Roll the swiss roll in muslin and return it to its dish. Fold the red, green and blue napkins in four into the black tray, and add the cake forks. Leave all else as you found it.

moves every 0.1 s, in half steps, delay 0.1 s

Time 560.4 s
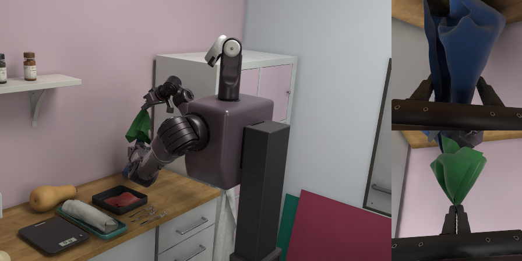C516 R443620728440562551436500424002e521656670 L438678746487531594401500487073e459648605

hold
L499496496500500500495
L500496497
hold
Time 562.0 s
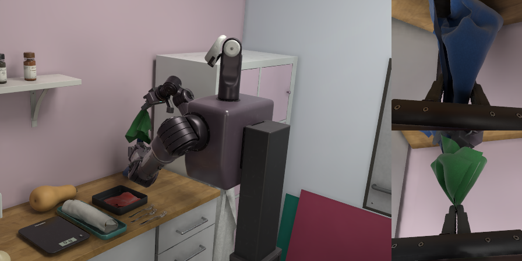C516 R443620728440562551436500424002e521656670 L438678746488531594401500487035e459648605

L499496496502500499497
hold
L502498496
L502498496500500500494
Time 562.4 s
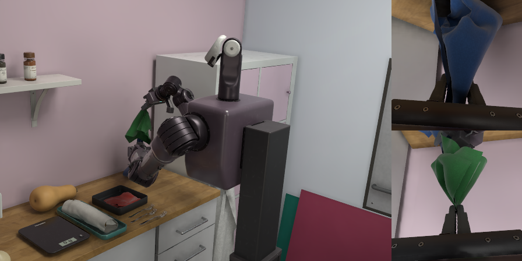C516 R443620728440562551436500424002e521656670 L438678746488531594401500487032e459648605

hold
L499498496501500502494
hold
L501498494500498500496
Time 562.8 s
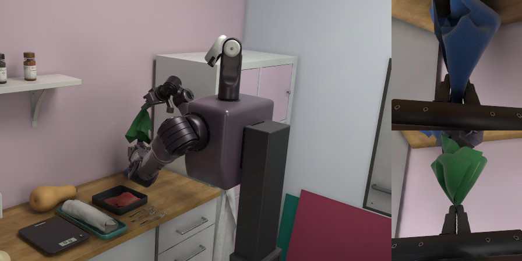C516 R443620728440562551436500424002e521656670 L438678746488531594401500487020e459648605

hold
L502496496500500500500
hold
L500496497500500500495
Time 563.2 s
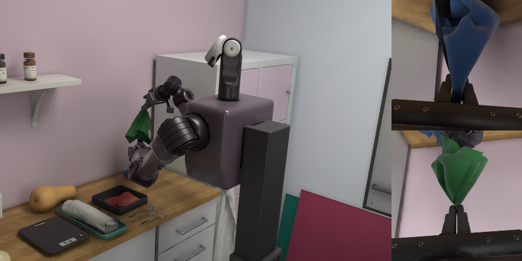C516 R443620728440562551436500424002e521656670 L438678746487531594401500486016e459649604

hold
L499498496500500500497
hold
L499498496500500500497
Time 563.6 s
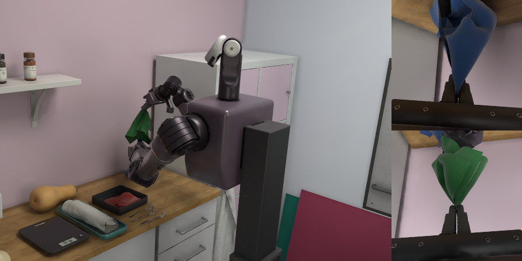C516 R443620728440562551436500424002e521656670 L438678746487531594401500486006e459648605

hold
L502496496
hold
hold
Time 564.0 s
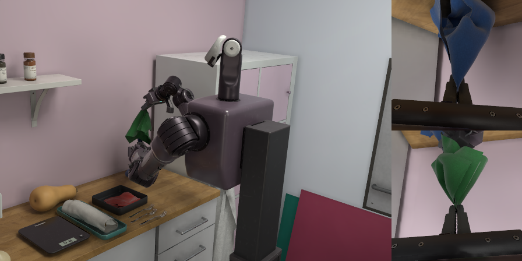C516 R443620728440562551436500424002e521656670 L438678746487531594401500486002e459648605

L499498496500500500504
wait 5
L502498496
hold
hold
hold
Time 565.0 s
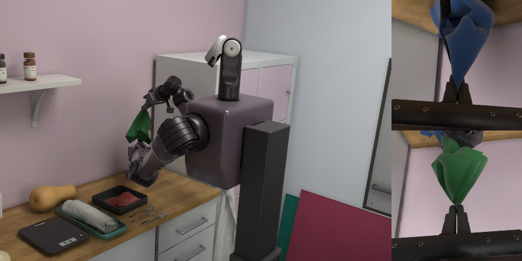C516 R443620728440562551436500424002e521656670 L438678746487531594401500486002e459648605

hold
hold
L498496494
L497496492
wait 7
L500498497
L500500497
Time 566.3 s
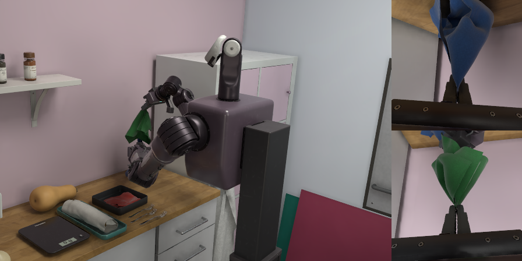C516 R443620728440562551436500424002e521656670 L438678745487531594401500486002e459649604

L499504496
L499506496498500501500
L500510497497500500500
L500510497497500500500
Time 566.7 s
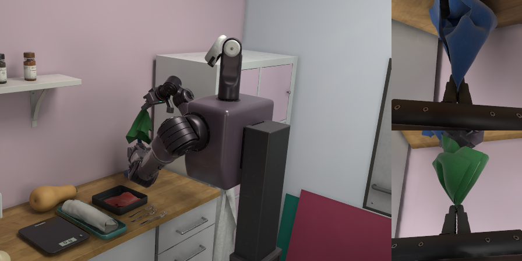C516 R443620728440562551436500424002e521656670 L438680745487532594401500486002e459648605

L499512496497500500500
L499514496497500500500
L498514497497500500500
L498512497497500500500
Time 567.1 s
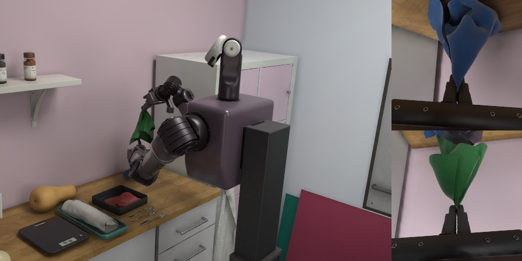C516 R443620728440562551436500424002e521656670 L438683746487534593401500487002e459647606

L500510497497500500500
L500510497497500500500
L499510496497500500500
L498508494497500500500
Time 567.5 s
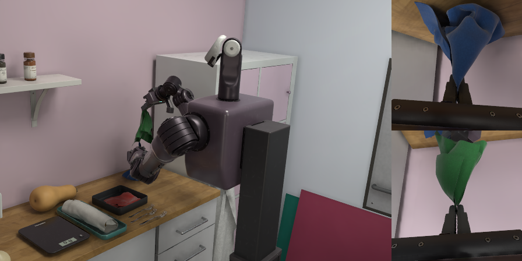C516 R443620728440562551436500424002e521656670 L437686746488536592401500487003e460646608

L499506496
hold
L502500496
hold
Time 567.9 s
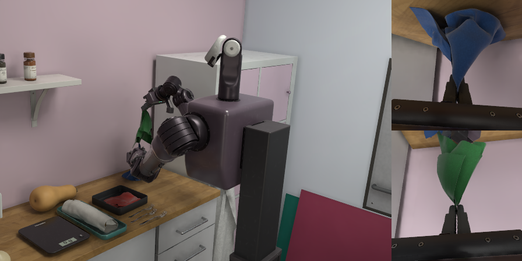C516 R443620728440562551436500424002e521656670 L437687746488537592401500487003e460645608

hold
hold
hold
hold
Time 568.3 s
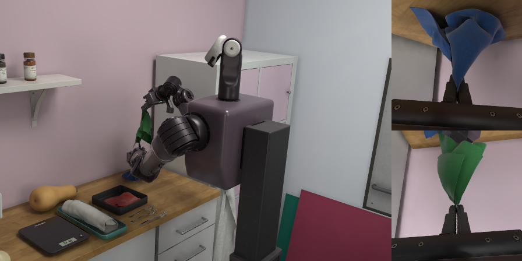C516 R443620728440562551436500424002e521656670 L437687746488537592401500487003e460645608

hold
R503496493501500502500
R504496492
R508498490501500502500
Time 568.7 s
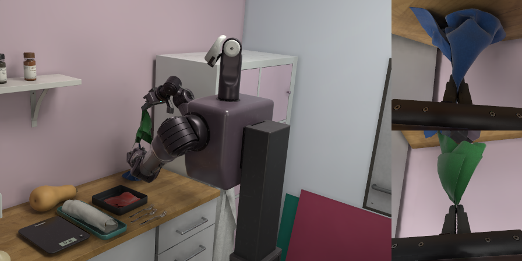C516 R444620728440561551435500424002e521657670 L437687746488537592401500487003e460645608

R510498486501500502500
R510496483 L501500494
R512496479502500503500
R514496478
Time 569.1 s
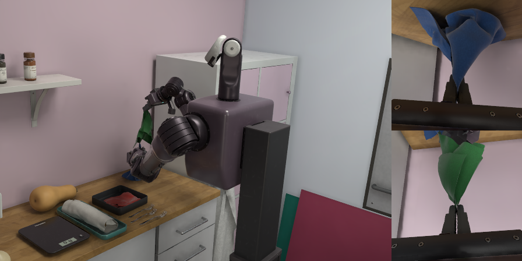C516 R445620725439560551435500424002e522658669 L437687746488537592401500487003e460645608

R517496479502500503500
R517496476502500503500
R518496473505500504500
R519494475e510510490
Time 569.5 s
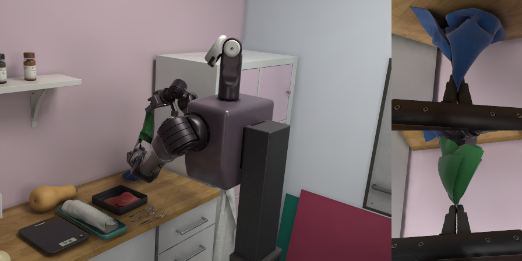C516 R449620721438558553435500424002e525661666 L437687746488537592401500487003e460645608

R519494475502500503500e505508487
R517494476502500503500
R517494476503500505500
R516494477
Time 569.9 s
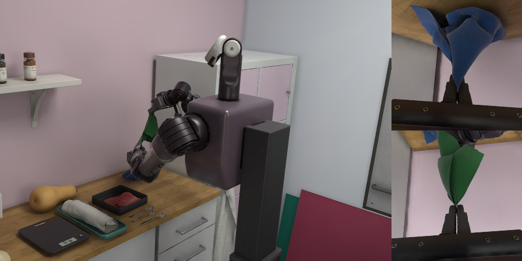C516 R453620717437556554435500424002e528663664 L437687746488537592401500487003e460645608

R514494478502500503500
R513494481
R512494482502500503500
R510492486
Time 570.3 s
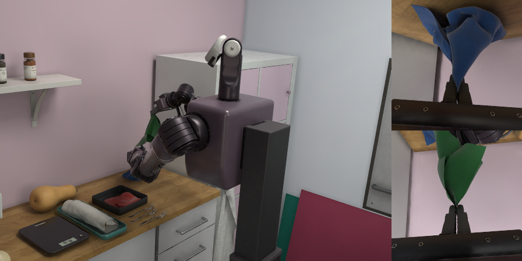C516 R455621714436554555435500424002e531665662 L437686746488537592401500487003e460646608

R508492490
hold
hold
hold
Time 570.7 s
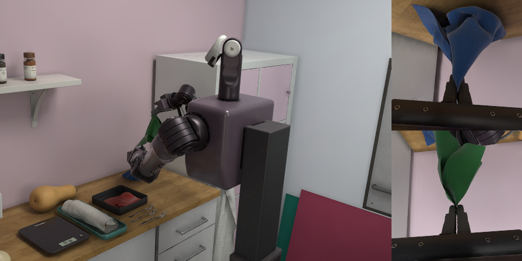C516 R456621713436553555435500424002e533666662 L437686746488536592401500487003e460646608

hold
hold
hold
hold
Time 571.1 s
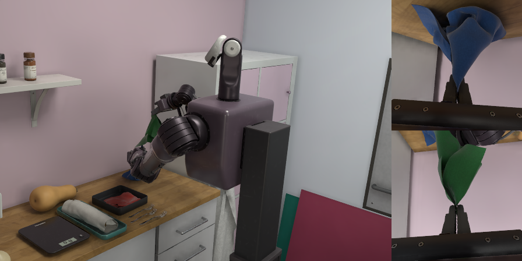C516 R456621713436553555435500424002e533666662 L437686746488536592401500487003e460646608

hold
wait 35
R503490493501498502490 L497508495497500500490
hold
R503490493501500502500
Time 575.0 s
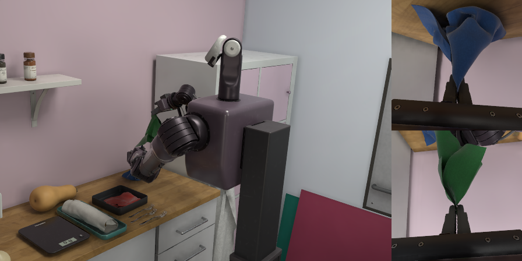C516 R456621713435553555436500424002e532666661 L437686746488537592401500487003e460645608

hold
R503490493
hold
hold
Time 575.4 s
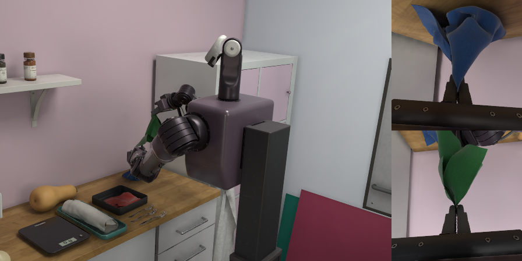C516 R456621713436553555435500424002e532666662 L437686746488537592401500487002e460645608

R503490490 L497510492
R505490489 L495512493
R506490488 L497514495
R508490487 L497514495
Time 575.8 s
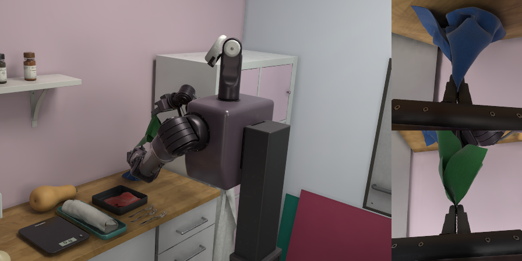C516 R456621712436553555435500424002e533666662 L437687746488537592401500487002e460645608

R508488487 L497514495
R506488488 L494514495497498500500
R505488489 L494516495
hold
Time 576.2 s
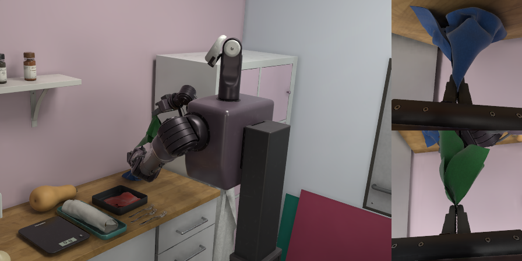C516 R457621711436553555435500424002e533667661 L437687747488536592401500487002e461645609

hold
hold
hold
hold
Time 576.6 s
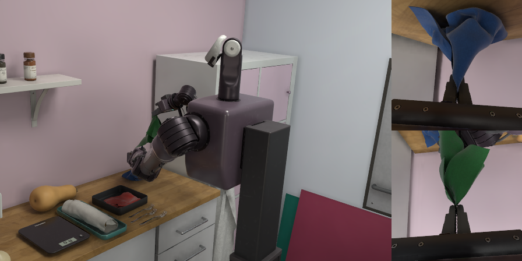C516 R457622711436553555435500424002e533667661 L437687747488536592401500487002e461645609

hold
R505486489
hold
R505484489 L494516492
R504482488502500503500 L494518492494498499500
R505482487 L494520492
R506482488503498505500 L495520493494500499500
R506480488503498505500 L494522492
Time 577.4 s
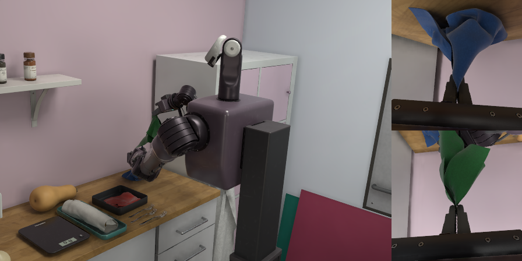C516 R457621711436553555435501424002e534667662 L437688747488537592401500487002e461645609

R503492490501500502500 L500500497497500500500e498478514
R503496493 L501504494e495482511
R503496493501500502500 L498504494e498486511
L498504494e500488510
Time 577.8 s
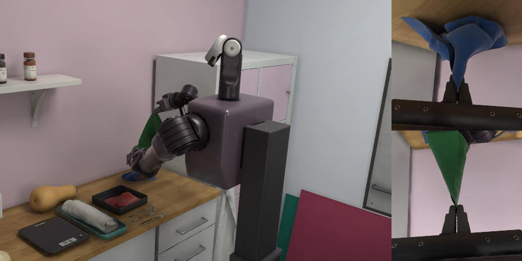C516 R458619710434551556435500424002e534667661 L437691746488540591401500487002e461642611

L498502494497500500500e502490510
R504494495 Le504492509
hold
hold
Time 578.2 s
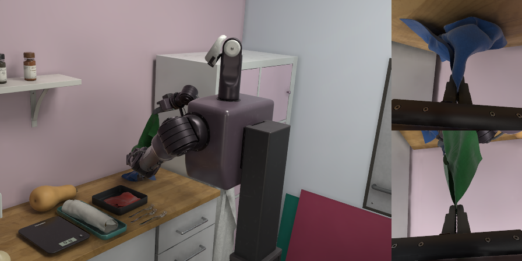C516 R458619709434550556435500424002e535667661 L437692746488541591401500487002e460642611

R501496494
hold
hold
hold
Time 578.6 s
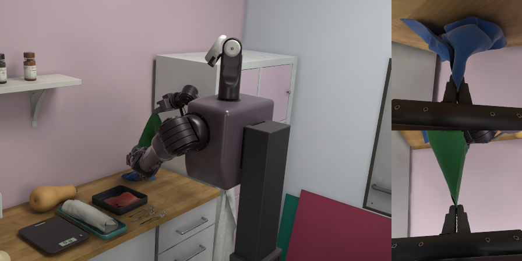C516 R458619709434550556435500424002e535667661 L437691746488541591401500487002e460642611

hold
hold
hold
R502494496501500502500
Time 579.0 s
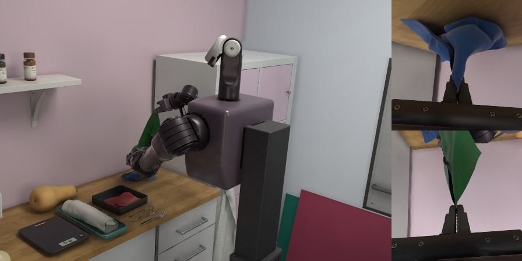C516 R458619709434550556435500424002e535667661 L437691746488541591401500487002e460642611

hold
R500492497501500502500
R500488497504500502500
R499486498505500504500
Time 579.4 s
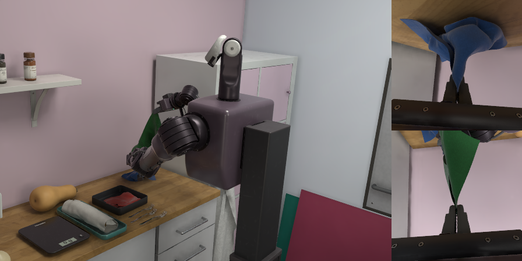C516 R458619710433549556436500424002e535667662 L437691746488541591401500487002e460642611

R499484498503500505500
R499484498505500507500
R499482498505500507500
R499480498506500505500
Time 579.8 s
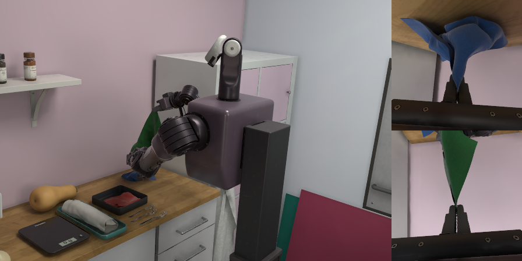C516 R457617710432545558435500424002e537667665 L437691747488540591401500487002e460642611

R496478498507500507500
R497478500506500508500
R499476498506500508500
R499476498507500510500
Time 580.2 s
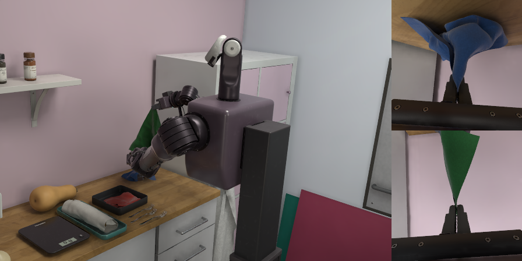C516 R456614711430540559435500424002e540666670 L437691747488540591401500487002e460642611

R499474498509500509500
R499474498509500509500
R498474497507498510500
R498474497506498508500
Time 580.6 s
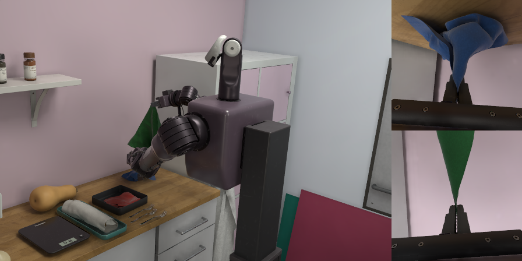C516 R455611713429534561435501424002e545664678 L437690747488540591401500487002e460642611

R499474496506500508500
R501472494507500510500
R502474496
R502474496506498508500
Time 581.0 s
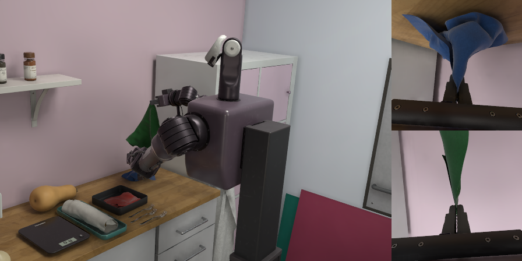C516 R454609713427529562435501424002e549661684 L437690747488540591401500487002e460642611

R501474492506500508500
R504476492505500507500
R504478492
hold
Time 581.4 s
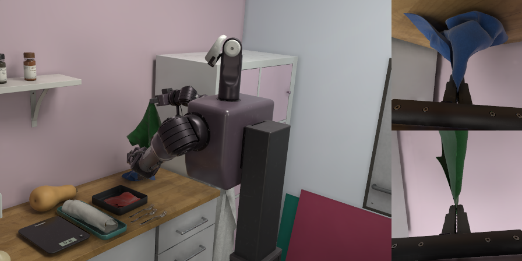C516 R454607714427527563435501424002e551659687 L437689747488539591401500487002e460642611

hold
hold
hold
hold
